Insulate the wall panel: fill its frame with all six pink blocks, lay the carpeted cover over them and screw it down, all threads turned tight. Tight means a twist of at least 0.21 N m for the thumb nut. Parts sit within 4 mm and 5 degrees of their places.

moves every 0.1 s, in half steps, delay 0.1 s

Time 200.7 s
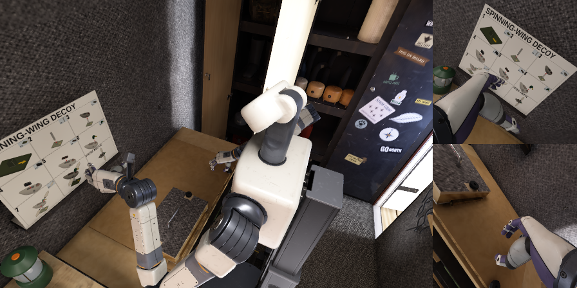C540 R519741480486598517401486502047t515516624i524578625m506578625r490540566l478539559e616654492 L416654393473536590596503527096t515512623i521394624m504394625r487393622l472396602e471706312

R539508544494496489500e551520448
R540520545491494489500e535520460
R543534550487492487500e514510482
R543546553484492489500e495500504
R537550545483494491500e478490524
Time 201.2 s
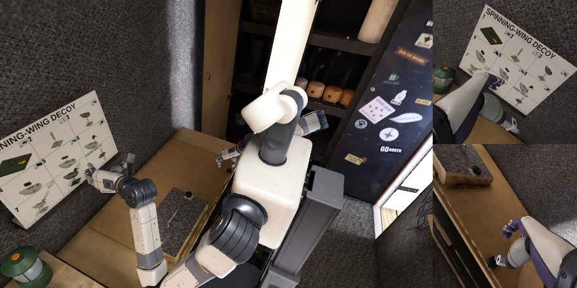C540 R529746491496600509400496498047t515516624i524578625m506578625r490540566l479539559e625656484 L416654393473536590596503527096t515512623i521394624m504394625r487393622l472396602e471706312

R527548535487496493500e468482537
R517538522e475492527
R513526513498498497500e487504510
R506514505e497508500
Re497506500
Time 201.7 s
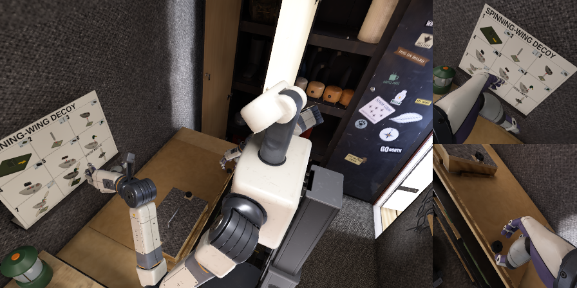C540 R534755498500600501400500495047t515516624i524578625m506578625r490540566l479539559e620654489 L416654393473536590596503527096t515512623i521394624m504394625r487393622l472396602e471706312

hold
hold
R500512500t500505500i500495500m500495500e504516492
R500526500497502500500e503536485
R499530498i500495500m500495500e502538486
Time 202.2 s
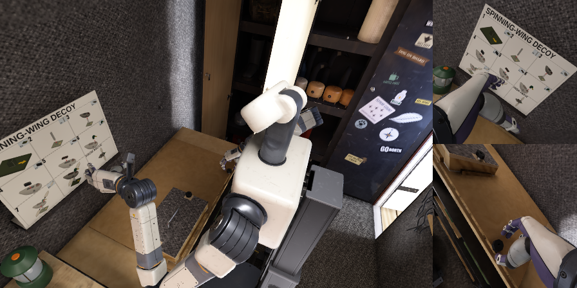C540 R534757498500600501400500495042t515518624i524575625m506575625r490540566l479539559e620655488 L416654393473536590596503527096t515512623i521394624m504394625r487393622l472396602e471706312

R499524498t500503500i500495500m500495500
R500514497t500503500i500496500m500496500
R500508500t500503500i500496500m500496500
Rt500503500i500496500m500496500
Rt500504500i500496500m500496500
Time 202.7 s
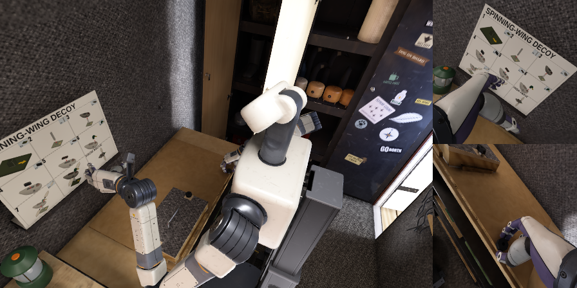C540 R534761497500600500400500496030t515523624i524568625m506568625r490540566l479539559e620661487 L416654393473536589596503527096t515512623i521394624m504394625r487393622l472396602e471706312

Ri500495500m500496500
Rt500499500i500501500m500495500
Rt500503500i500499500m500499500
Rt501509498i499497499m500498499r500500499l500500499
Rt501511498i499495499r500500497l500500497
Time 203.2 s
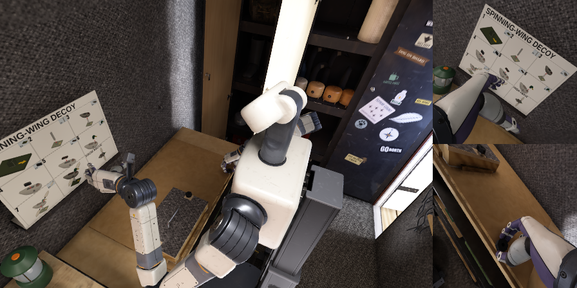C540 R534761497500600500400500496026t515524625i524566626m506565626r490540566l479539559e620661487 L416654393473536590596503527096t515512623i521394624m504394625r487393622l472396602e471706312

Rt501508498i499496499
Rt500508498m500497498r500500497l501500497
R499490498500498500500r500500497e505502494
R499472498501496502500l500501498e517502482
R499442496505492504500r500500497l500500498e536502462
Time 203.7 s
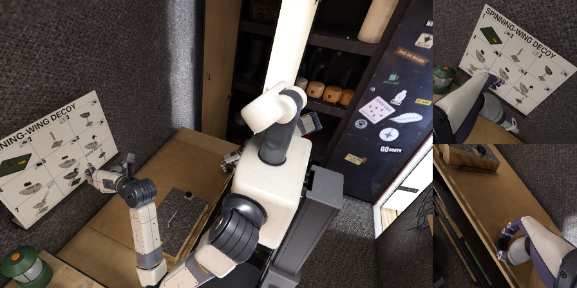C540 R534760497500600500400500495025t515526624i523566625m506565625r491540561l479540555e620661486 L416654393473536590596503527096t515512623i521394624m504394625r487393622l472396602e471706312

R501408494512484506500e554506439
R494390482517478509500t501508499r499501497l500501498e556520422
R482388463519474511500t502509498i500495498m500496499l500501498e545538417
R462410438517472512500t502510498i500494499m500495499e523532447
R447442417513470513500t502512497i499494498r500501499l500501499
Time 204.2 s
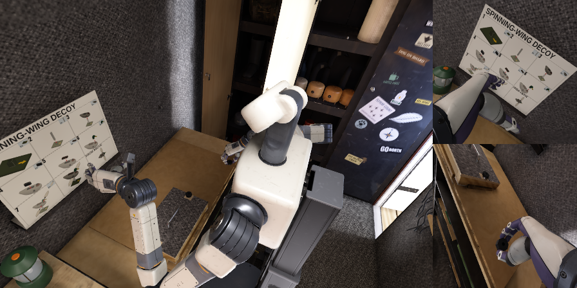C540 R532738493493599510402495479025t515526624i524566625m506565625r490541557l479541552e631664472 L416654393473536590596503527096t515512623i521394624m504394625r487393622l472396602e471706312

R436474403507470512500l500501499
R432492398504470512500t501513497i499492498m500494498r500501499
R430498395504470512500r500501499
R432500396503470513500
R431500394500468513500
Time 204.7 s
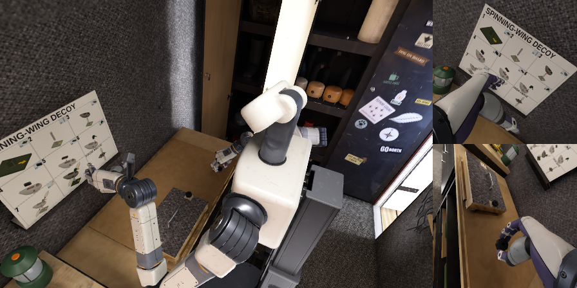C540 R516732470480597513411488455024t515526624i524565625m507565625r490542556l478542551e627671473 L416654393473536589596503528096t515512623i521394624m504394625r487393622l472396602e471706312

R434500397497466510500e435558527
R432500398495466506500e423570521
R432500398495466504500e413578511
R431500397496466501500e403584502
R430500395497466500500e390588491
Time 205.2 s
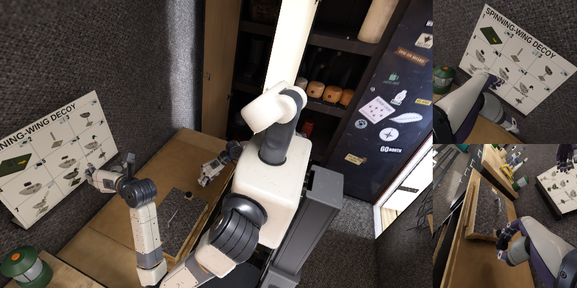C540 R499732445471596505428482433024t515526624i524565625m507565625r490542556l478542551e611686478 L416654393473536589596503528096t515512623i521394624m504394625r487393622l472396602e471706312

R428500396498466497500e380586481
R427500395498466494500e370580472
R427498395498466494500e362568465
R428498396500468493500e361556460
R428498396503468490500e356544454
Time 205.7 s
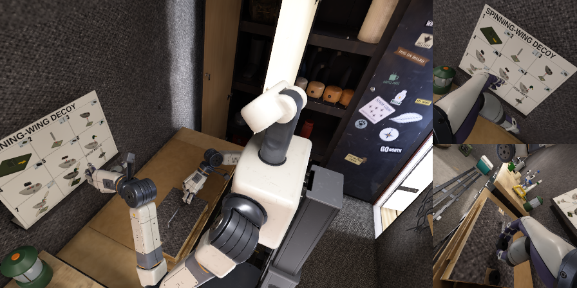C540 R482732419475597496449483416024t515526624i524565625m507565625r490542556l478542551e581706473 L416654393473536589596503528096t515512623i521394624m504394625r487393622l472396602e471706312

R428498396503470488500e350532446
R427500395505470486500t503513497m499494498r500501500e351518441
R428500396506472485500e353504434
R427502395507472482500e351484441
R428508396508474481500e353466444
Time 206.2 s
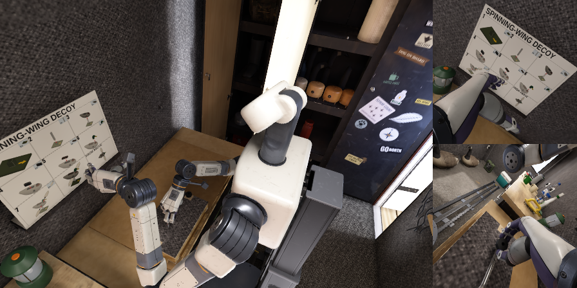C540 R465732394487599496470492405024t516526624i524565625m506564625r490543556l478542551e545713460 L416654393473536589596503528096t515512623i521394624m504394625r487393622l472396602e471706312

R434518407508478481500e375462442
R450526428506482485500
R467528450503488490500
R480524467
R489516483
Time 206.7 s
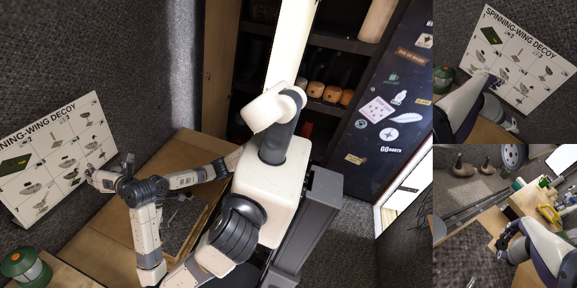C540 R453738375500600500485500401023t516526624i524565625m506564625r490543556l478542551e519706446 L416654393473536589596503528096t515512623i521394624m504394625r487393622l472396602e471706312

hold
R500504500500500500500
hold
Rt500513497m500496498
R498500501
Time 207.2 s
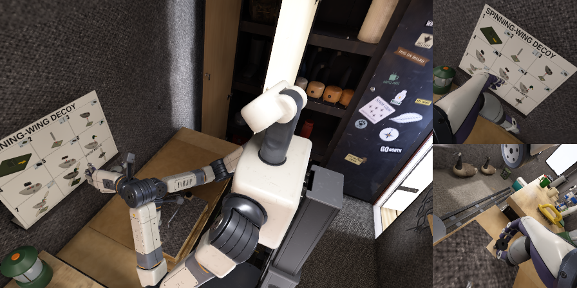C540 R452739374500600500485500401023t516526624i524565625m506564625r490543556l478542551e518706444 L416654393473536590596503527096t515512623i521394624m504394625r487393622l472396602e471706312

R497504500
R494508499
R496512498
R499512498
R500512500
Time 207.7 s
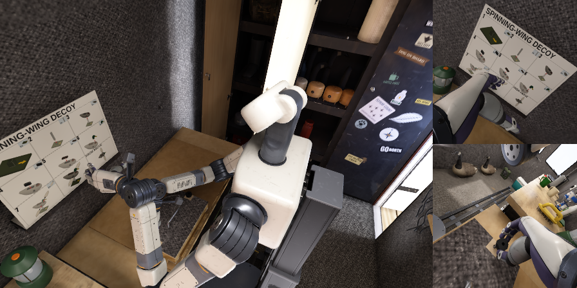C540 R451741374500600500485500401023t514526624i524565625m506564625r490543556l478542551e517705443 L416654393473536589596503527096t515512623i521394624m504394625r487393622l472396602e471706312

R500512500
R500512500
R500512500
R500512500
R500512500
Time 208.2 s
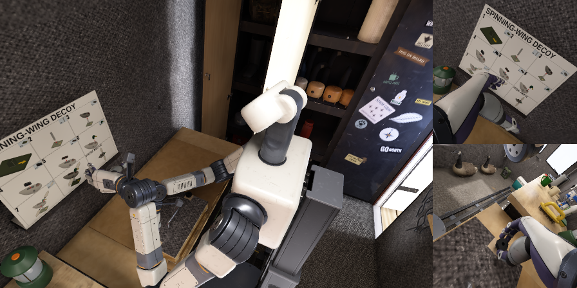C540 R451744374500600500485500401023t514526624i524565625m506564625r490543556l478542551e518706443 L416654393473536589596503527096t515512623i521394624m504394625r487393622l472396602e471706312

R500512500
R500512500t503513497i498492498
R500510500
R500500500
hold
hold
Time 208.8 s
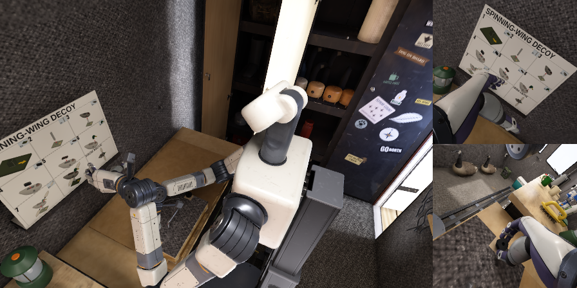C540 R451746374500600500485500401023t515526624i524565625m506564624r490543556l478542551e519706443 L416654393473536590596503527096t515512623i521394624m504394625r487393622l472396602e471706312

hold
hold
hold
R498500501500540500500t502511498i499493498m500497500
R498500501500578500500t502509498i499494498m500498500
R500500503500602500500
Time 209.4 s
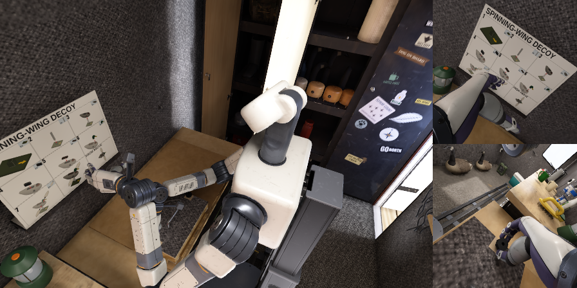C540 R451746374501600500471500404024t515526624i524565625m506564625r490543556l478542551e520707443 L416654393473536590596503527096t515512623i521394624m504394625r487393622l472396602e471706312

R500500503501604502500t502511498i499493498m500497499e580546453
R500502503501604502500t502512497i498492498m500496498
R500500503501600502500i498491498m500495498e558528441
R500500503500568500500t502512497
Re507502492
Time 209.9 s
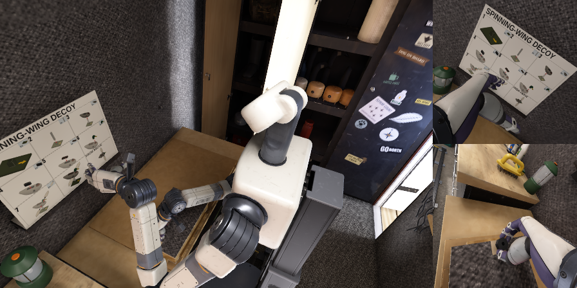C540 R451746374500600500410500457023t515526624i524566625m506564625r490543556l478542551e537717432 L416654393473536590596503527096t515512623i521394624m504394625r487393622l472396602e471706312

R498500501501506502500t501508498i499493498m500498499
hold
Rt501509498
Rt501511497i499493498m500497499
R503500500499500498500t501506499i499496499m500498500
R508500501t500499500i499500500m500499500
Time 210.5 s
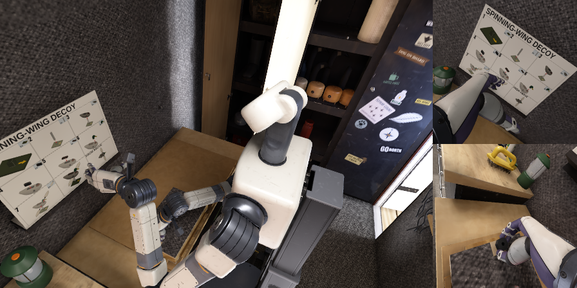C540 R451746374500600500407500463024t515526624i524565625m506564625r490543556l478542551e538717431 L416654393473536590596503527096t515512623i521394624m504394625r487393622l472396602e471706312

R512500503t500497500i500502500m500502500
R515500503502500499500t500495500i500503500m500504499
R515500509t500496500i500503499m500503499
R508502517
R502502526i499497499
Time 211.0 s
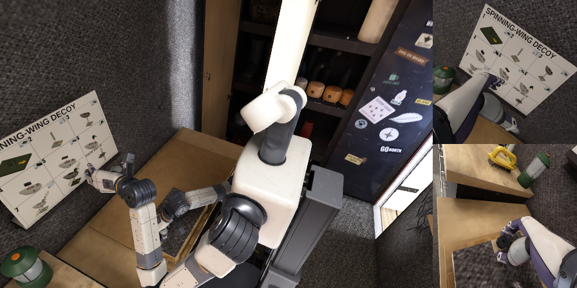C540 R453745375500600500407500463035t515522624i524574626m506571625r490543556l478542551e540718432 L416654393473536590596503527096t515512623i521394624m504394625r487393622l472396602e471706312

R502502532
R507500532i499492499
R515502529i499490499
R525502519i499489499
R532502508i499489499
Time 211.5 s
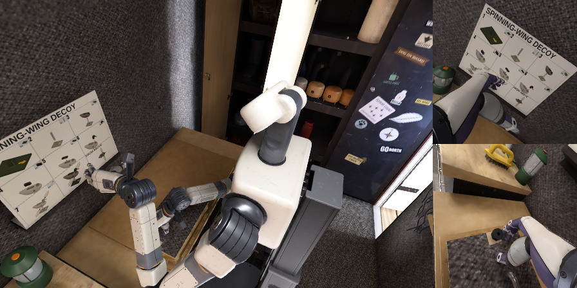C540 R453745382500600500407500464037t515521624i524577626m506570625r490543556l478542551e542718436 L416654393473536590596503527096t515512623i521394624m504394625r487393622l472396602e471706312

R532500496i499490498
R529500485i500494499
R525500476
R520502470i501502501
R514502469i501504501
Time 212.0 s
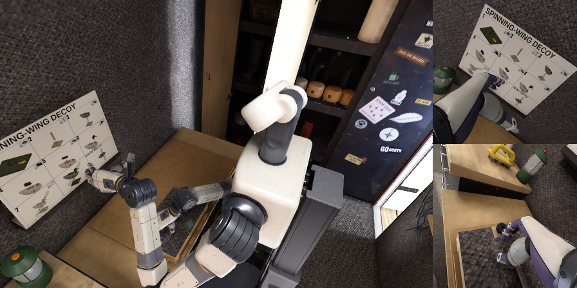C540 R460746381500600500407500464030t515521624i522563624m506570625r490543556l478542551e547719437 L416654393473536589596503527096t515512623i521394624m504394625r487393622l472396602e471706312

R513502467i501506501
R510504464i501507501m501502501
R505506461i501506501
R496506462i500503500m502508503
R487508470i500501500m502511504
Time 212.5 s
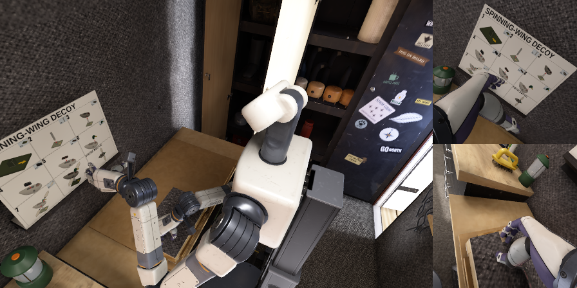C540 R462745375500600500407500464030t515521624i524571625m505562622r490543556l478542551e547719433 L416654393473536589596503527096t515512623i521394624m504394625r487393622l472396602e471706312

R477508480m501513504
R471508492m501514504
R468506504m500514504
R469504516m500511503
R472502526
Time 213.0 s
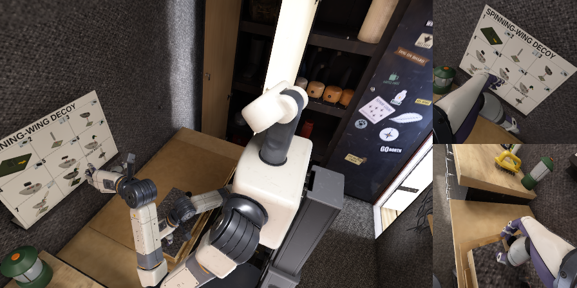C540 R458746370500600500407500463035t515521624i524572625m507572625r490543556l478542551e543719429 L416654393473536590596503528096t515512623i521394624m504394625r487393622l472396602e471706312

R480502530m498501500
R486500531m498496499
R489500531m498493498
R491502535m498491498
R497502535i498494499m499492498
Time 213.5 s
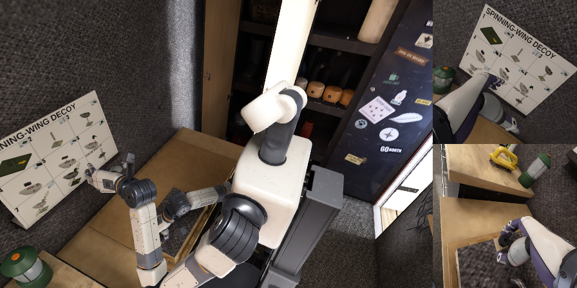C540 R454746375500600500407500463041t515521624i525576626m506578627r490543556l478542551e541718432 L416654393473536590596503527096t515512623i521394624m504394625r487393622l472396602e471706312

R507502535i498491499m500495499
R516502531i498488499
R524502522i498487498
R530502510i499488498
R532500496i500490498
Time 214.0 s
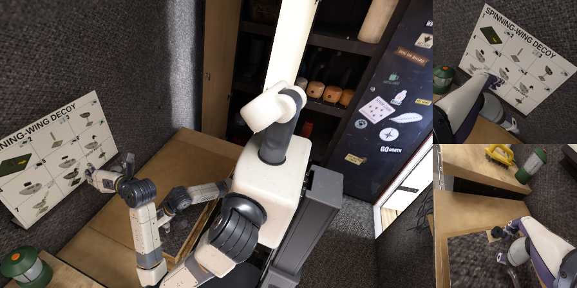C540 R455746383500600500407500464035t515521624i523574626m505570625r490543556l478542551e543718437 L416654393473536590596503527096t515512623i521394624m504394625r487393622l472396602e471706312

R529500485
R525502476i501498500
R518502471i501502501
R512502470i501505501
R513502467i501506501
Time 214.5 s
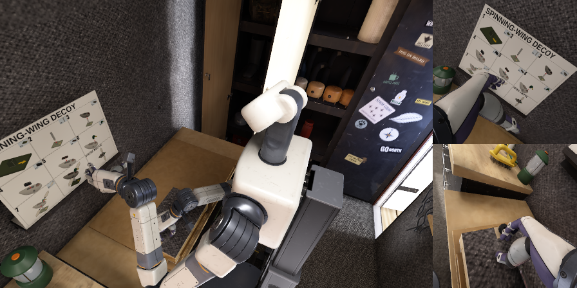C540 R460746380500600500407500464030t515521624i523563624m505569625r490543556l478542551e547719436 L416654393473536589596503527096t515512623i521394624m504394625r487393622l472396602e471706312

R512504463i501507501
R507506460i501506502m502505502
R495506464i500503501m502508503
R485508471i500501500m502511504
R475508481m502512504
